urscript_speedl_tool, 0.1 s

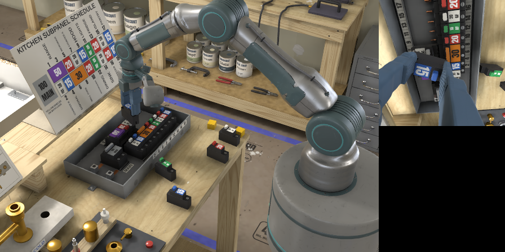R -188 1044 1415, -1 100 -1, 61 0 -79, 45. Base. Camera 2065, 0 62 79, 100 0 0

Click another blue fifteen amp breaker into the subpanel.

speedl(in_tool([0.109, -0.081, 0.032, -0.01, -0.02, -0.91]), a=5)
rq_move(138)
set_base([0.000, 0.000, 0.00])
